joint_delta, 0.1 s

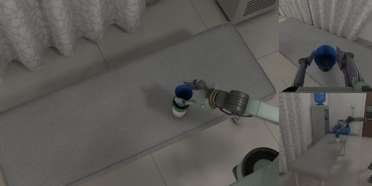R joints 97 75 -102 144 -125 47 22, 649 -9 634, 66 40 -63, 52 -86 0, 65. Torso joints 449. Camera 101 463 2156, 37 -19 -91, -42 -91 2

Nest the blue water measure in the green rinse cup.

R509477446483452479489497 T501
